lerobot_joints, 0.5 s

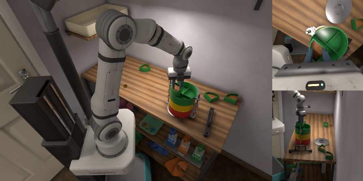R joints -35 13 115 0 52 -56, 418 256 206, 0 1 -100, 100 2 0, 29. Torso joints 433. Base. Camera 236 -379 810, -5 72 -70, 100 0 -7
{"j1.pos": -35.4, "j2.pos": 12.6, "j3.pos": 115.1, "j4.pos": 0.3, "j5.pos": 52.1, "j6.pos": -56.0, "grip.pos": 26, "t1.pos": 433.1, "forward.pos": 0.0, "left.pos": 0.0, "turn_left.pos": 0.0}

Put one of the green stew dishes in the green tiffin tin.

{"j1.pos": -35.4, "j2.pos": 15.8, "j3.pos": 117.6, "j4.pos": 0.4, "j5.pos": 46.4, "j6.pos": -56.0, "grip.pos": 28, "t1.pos": 433.2, "forward.pos": 0.1, "left.pos": 0.0, "turn_left.pos": 0.0}
